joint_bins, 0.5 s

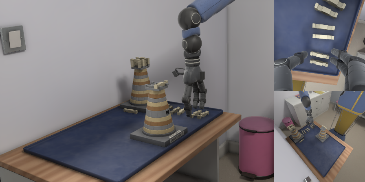R joints 100 50 -124 118 -64 -6 -119, 627 -307 40, -1 0 -100, 6 -100 0, 73, tips 0 -49 177, 15 47 178, -15 47 178. Torso joints 704. Base. Camera -23 945 515, 58 -77 -27, -81 -58 -7

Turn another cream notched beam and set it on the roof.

125 126 128 127 129 125 130 107 128 132 128 128 124 128 128 125 128 128 128 128 128
